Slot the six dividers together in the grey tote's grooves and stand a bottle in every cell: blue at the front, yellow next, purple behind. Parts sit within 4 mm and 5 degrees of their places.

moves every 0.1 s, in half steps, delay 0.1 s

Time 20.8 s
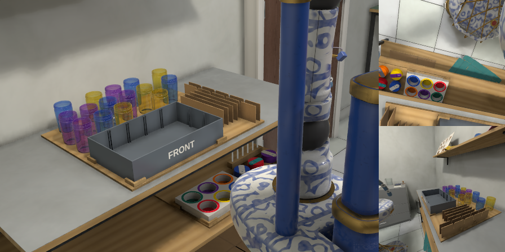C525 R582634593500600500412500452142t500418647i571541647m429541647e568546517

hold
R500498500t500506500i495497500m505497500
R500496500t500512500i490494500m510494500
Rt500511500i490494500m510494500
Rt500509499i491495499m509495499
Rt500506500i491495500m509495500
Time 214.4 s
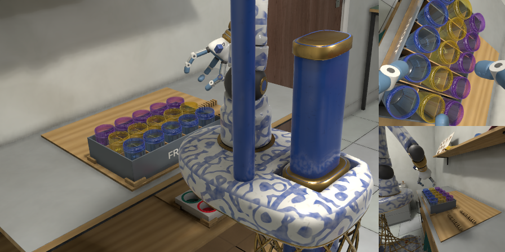C525 R500631623434573483444466575082t500451646i542524647m458525646e541529575

R491500506501494498500
R477502513502484494500
R459512525505472489500
R443526534507460486500t500497500i503502500m497501500
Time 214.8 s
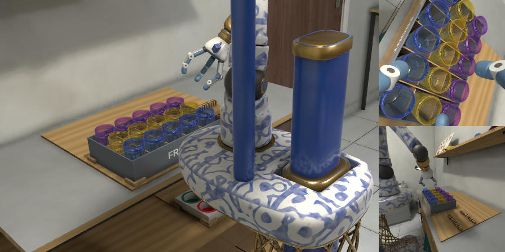C525 R497632625437575478436467570082t500451646i542524647m458525646e541530577

R434538537508454484500
R430546540510450482500
R430548540514448483500m499501500
R431548538516448484500
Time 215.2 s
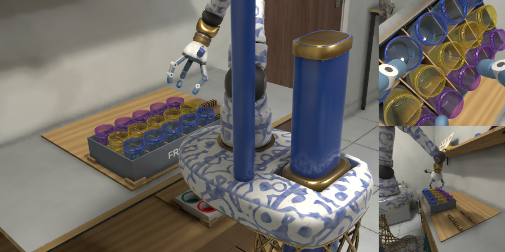C525 R483641633458583464413473541088t500448646i545526647m455526646e538537594

R429548537519448486500
R431548538519450489500
R435546536518452491500
R441540530517456492500
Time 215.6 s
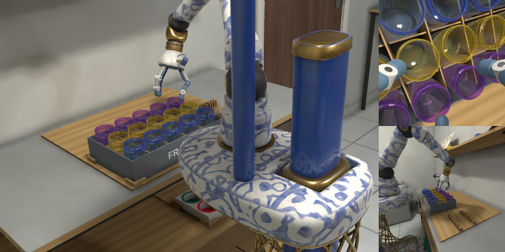C525 R469651641480591463402479501088t500448646i545526647m455526647e525548609

R457530521515468496500
R474518514511480498500
R490508508
R498502503503498499500
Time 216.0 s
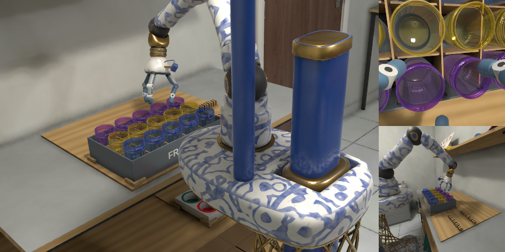C525 R461657645491594467404483479088t500448646i545526647m455526647e515556615

hold
R501498498
R501500498
R500512500
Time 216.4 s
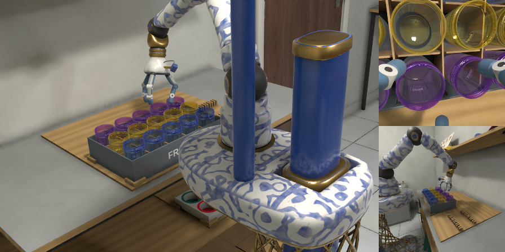C525 R461657645491594468404483478088t500448646i545526647m455526647e515556615

R500526500t500503500i498498500m502498500
R500534500t500509500i493496500m507496500
R501532498t500512500i490494500m510494500
R502518501t500511500i490494500m510494500
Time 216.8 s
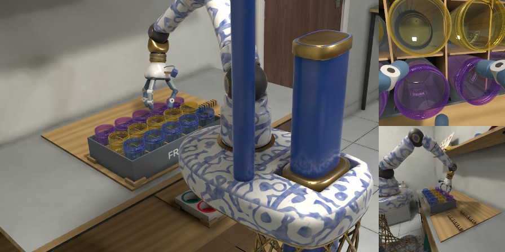C525 R461663645491594468404483478079t500453646i542524647m459524647e514558616

Rt500502500i497498500m504498500
R500502500t500504499i495497499m506494499
Rt500507499i493496498m509491498
R499500497
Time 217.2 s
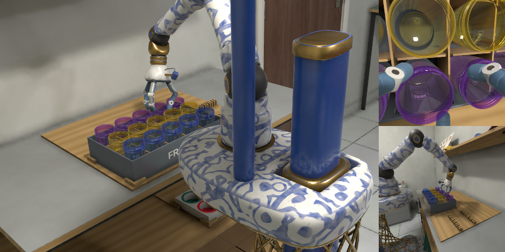C525 R461664645491594468404483479069t500456646i534520646m463524647e514559617

R499490497t500512498i492496498m512489497
R500478500
R500470500
R500472500m510487497
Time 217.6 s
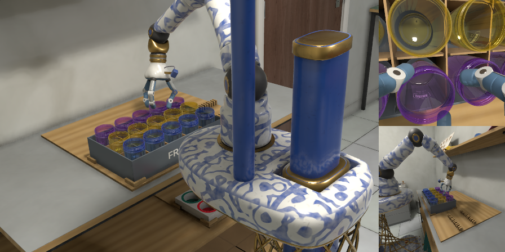C525 R461661645491594468404483478061t500457646i526515644m464524646e514558616

R500484500
hold
hold
R500504500501500498500
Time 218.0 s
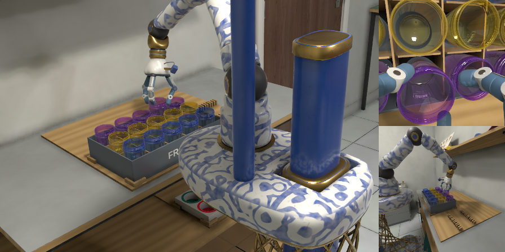C525 R461659645491594468404483479061t500457646i525515644m464524646e515556615

R501510498
R501518498501500498500m509486497
R501522498t500508499m508491498
R500522500t500503500m503496500
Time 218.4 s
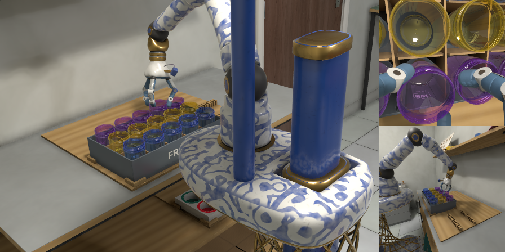C525 R461661645492595469404485478061t500457646i525515644m464524646e514557615

R500518500t500499500i501500500m500501500
R500510500t500499500i501501500m499501500
R500502500t500498500i502501500m498501500
Rt500498500i503502500m498500500
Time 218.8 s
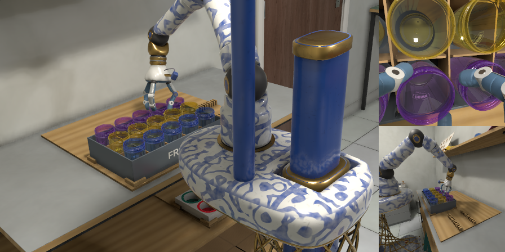C525 R461665645492595469404485478064t500456647i526515644m463526647e513559616

Rt500494500i507504501m494502500
Ri513508502m494501500
Rt500497500i513507502m496500500
Rt500501500m499498500
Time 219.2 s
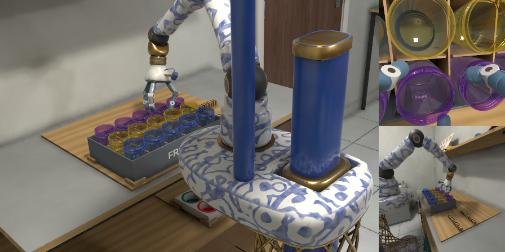C525 R461665645492595469404485478077t500450647i535520645m458527647e513559616

R500496500t500501500i505503501
R500484500
R502466497
R511440488
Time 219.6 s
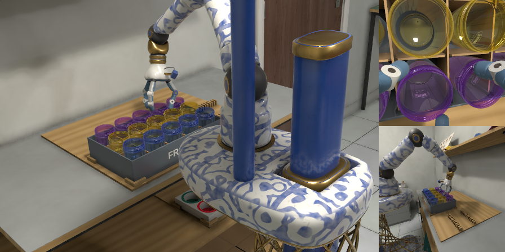C525 R461662645492595469404485478082t500451647i542524647m457525647e514558616

R520418477
R531400468
R538394461
R546408454
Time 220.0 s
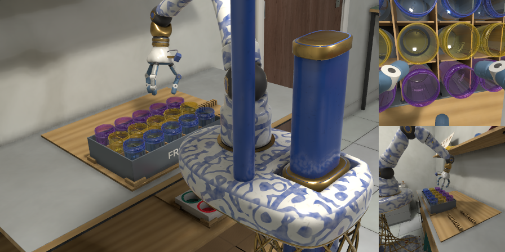C525 R466644640492595470404484478082t500451647i542524647m457525647e518547607

R549430449
R542458456
R531484468
R516498484
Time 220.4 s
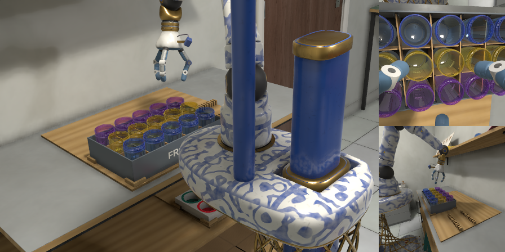C525 R476631630492595470404485478082t500451647i542524647m457525647e525536592

hold
hold
hold
hold
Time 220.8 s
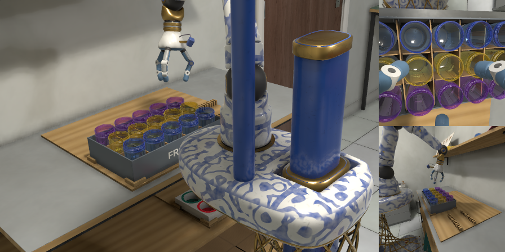C525 R477631629492595469404485478082t500451647i542524647m457525647e525535590

hold
hold
hold
hold
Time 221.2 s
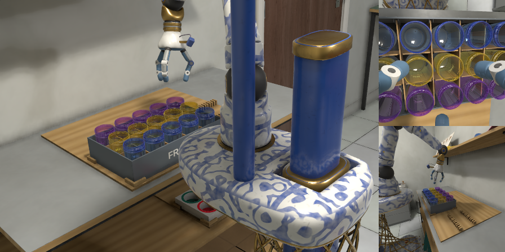C525 R477631629492595469404485478082t500451647i542524647m457525647e525535590

hold
hold
hold
hold
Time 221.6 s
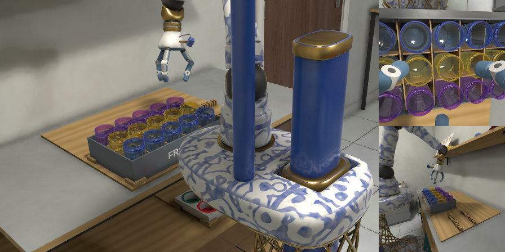C525 R477631629492595469404485478082t500451647i542524647m457525647e525535590

done
